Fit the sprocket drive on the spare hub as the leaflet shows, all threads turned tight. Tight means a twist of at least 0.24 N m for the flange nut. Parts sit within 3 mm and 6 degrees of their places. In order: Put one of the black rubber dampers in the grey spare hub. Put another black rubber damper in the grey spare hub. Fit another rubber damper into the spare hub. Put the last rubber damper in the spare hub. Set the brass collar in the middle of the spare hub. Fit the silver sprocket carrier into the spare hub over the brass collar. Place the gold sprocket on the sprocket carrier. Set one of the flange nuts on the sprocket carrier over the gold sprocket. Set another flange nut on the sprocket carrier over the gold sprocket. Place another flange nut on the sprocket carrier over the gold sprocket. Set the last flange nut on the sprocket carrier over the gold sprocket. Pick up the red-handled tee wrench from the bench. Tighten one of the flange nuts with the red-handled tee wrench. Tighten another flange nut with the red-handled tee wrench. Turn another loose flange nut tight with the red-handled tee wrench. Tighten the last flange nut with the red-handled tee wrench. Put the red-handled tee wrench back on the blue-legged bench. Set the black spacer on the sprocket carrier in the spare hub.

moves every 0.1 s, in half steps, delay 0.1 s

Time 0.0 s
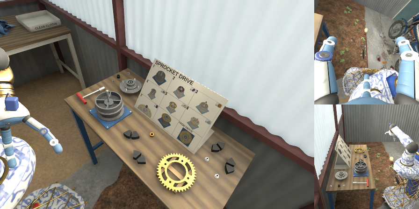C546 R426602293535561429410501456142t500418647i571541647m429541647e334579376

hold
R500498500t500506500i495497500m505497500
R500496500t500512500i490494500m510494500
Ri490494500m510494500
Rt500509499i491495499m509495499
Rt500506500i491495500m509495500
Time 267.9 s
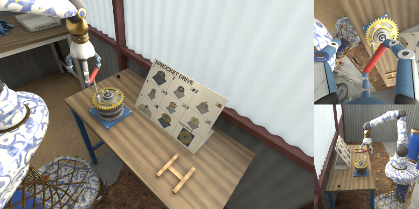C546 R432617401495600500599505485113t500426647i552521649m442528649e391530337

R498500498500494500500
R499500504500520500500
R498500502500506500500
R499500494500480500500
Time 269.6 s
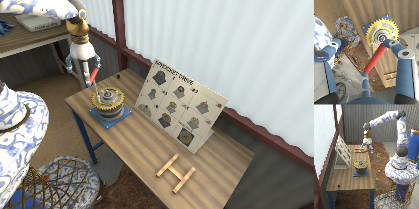C546 R432618400494600500599506487113t500426647i552521649m443528649e392530336

hold
hold
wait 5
Ri512507500m491505500
Ri515509499
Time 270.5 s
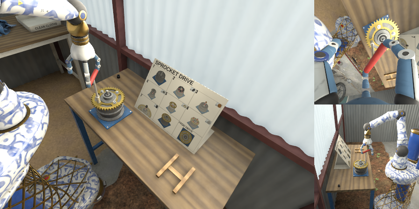C546 R432619400494600500599506487113t500426647i553521649m443528649e392530336

Ri517510497m490506499
Ri515510496m491506497
Ri504507498m498504498
Ri497505500m501503498
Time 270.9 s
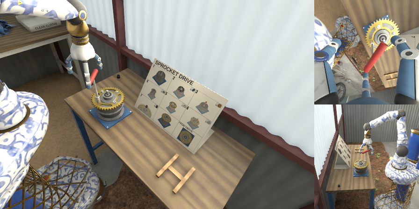C546 R432619400494600500599505487136t500426647i571533647m432535648e392530336

Rm503501499
Ri496501500m502501499
R500500500
Ri499501500
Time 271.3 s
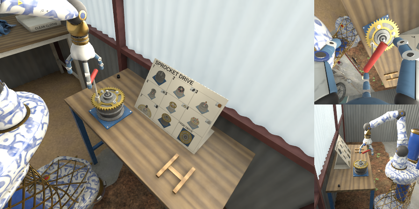C546 R432619400494600500599505487133t500426646i566536647m435537647e392530336

hold
hold
R500500500i499500500
hold
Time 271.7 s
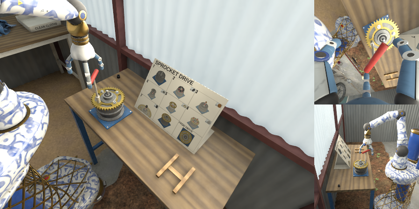C546 R432619400494600500599505487133t500426647i565537647m435537647e392530336

hold
R518508491500500498500
R537516485499500496500
R555516498499500494500
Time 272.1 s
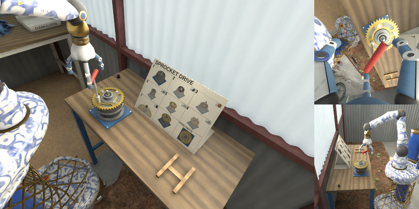C546 R434620399495600500599505487132t500426647i564537647m435537647e394531336

R566510516499500494500
R567506526501500494500
R562504528501500494500
R559500525501496494500
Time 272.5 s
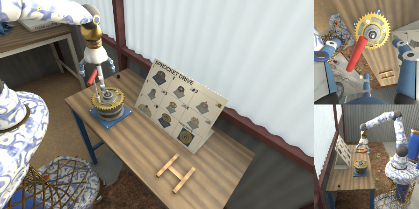C546 R447622402499600500599501487132t500426647i564537647m435537647e404535340

R559500521501492496500
R560500505500490498500
R557500486500490498500
R543500468500490498500
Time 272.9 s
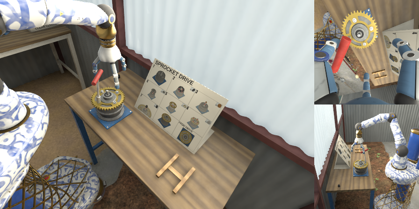C546 R460622405500600500600500493133t500426646i564537647m435537647e412541342

R529500456500488500500
R508500451500488500500e491504464
R490498450500490498500e476494462
R468498459500490498500e465486466
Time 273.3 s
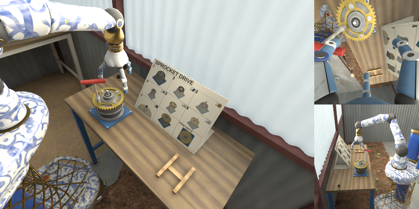C546 R465622396500600500600500501133t500426646i564537647m435537647e410542335

R452500472498488500500
R444500493498488500500
R441500513500490500500
R448500534500490502500
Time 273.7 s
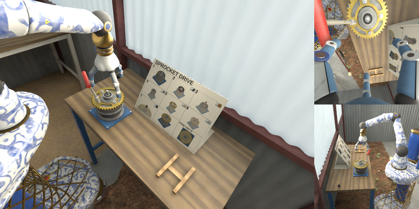C546 R455622392502600500600498510132t500427647i564537647m435537647e402537332

R458500548500488502500
R476500561500488502500
R496498564500490502500
R519500562500490500500
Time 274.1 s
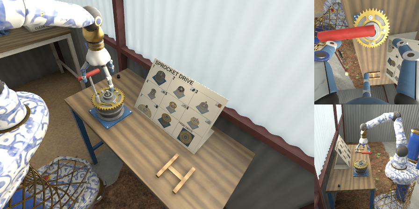C546 R447622402501600500598499517132t500427647i564537647m435537647e405537339

R536500552502490500500
R547500534502490500500
R554500516502490500500
R556500494500488498500
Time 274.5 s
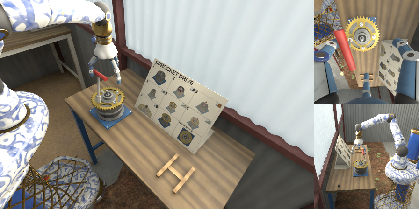C546 R455622412500600500597500525133t500426646i564537647m435537647e415543344

R548500477500490498500
R533500459500490498500
R514500450500490500500
R492500448500488500500
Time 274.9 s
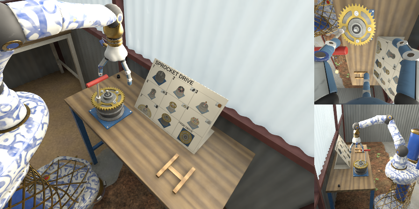C546 R464622406500600500594500533133t500425646i564537647m435537647e416545340

R472500455500488498500
R455500467500490500500
R442498483500490500500e468484473
R441500505500488500500
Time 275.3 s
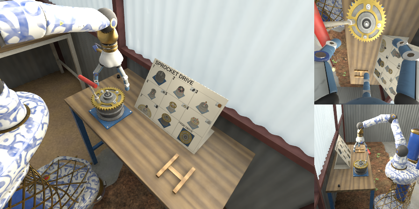C546 R457622398501600501592499540132t500427647i564537647m435537647e409542333

R442500523498488502500
R453500545500490502500
R467500558500490502500
R488500563500490502500
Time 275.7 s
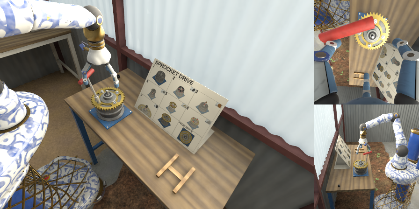C546 R446623404501600500588499547132t500427647i564537647m435537647e408539336

R508500564500490500500
R528500557502488500500
R542500541502488500500
R552500520500490500500
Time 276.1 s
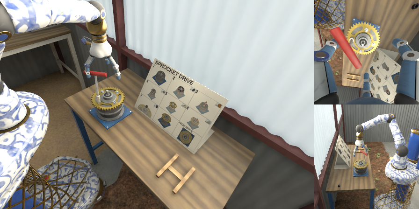C546 R449623416500600500584500555133t500426646i564537647m435537647e416544345

R554500502500490498500
R547500481500490498500
R536500463500490498500
R518500450500490498500
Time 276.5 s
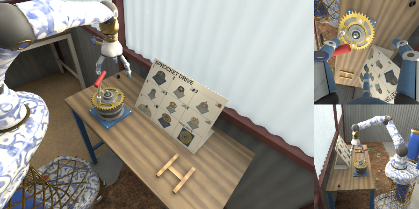C546 R459623415500600500579500561133t500425646i564537647m435537647e419547344

R500498447500488500500
R477500450500488500500
R460500459500490500500
R445500475500490500500e469484467
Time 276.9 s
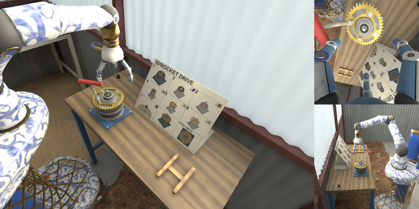C546 R458623405501600501574499567132t500427647i564537647m435537647e414545335

R438498496500488500500e475486480
R439500517500488502500
R444500536500490502500
R460500552500490502500
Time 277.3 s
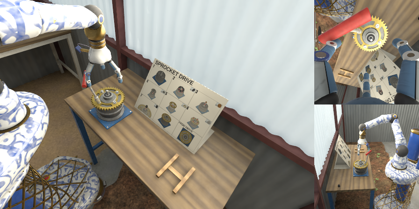C546 R445623405501600501568499573132t500427647i564537647m435537647e410542334

R478500561500488500500
R500500563500490500500
R517500557500490500500
R536500544500490500500
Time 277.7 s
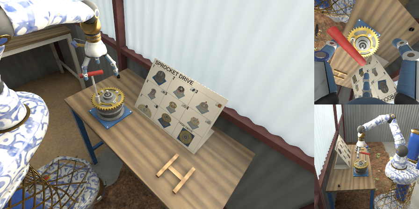C546 R442623418501600500562500578133t500426647i564537647m435537647e415543344

R544500529500490500500
R530500513
R512500504
hold
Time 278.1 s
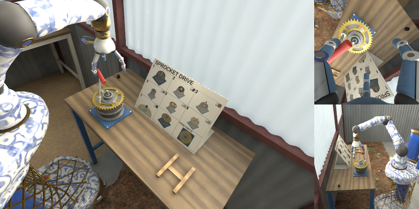C546 R449623423500600500558500582133t500425646i564537647m435537647e420547348

hold
R522500491500494500500
R540500480500490500500
R540500466502490500500
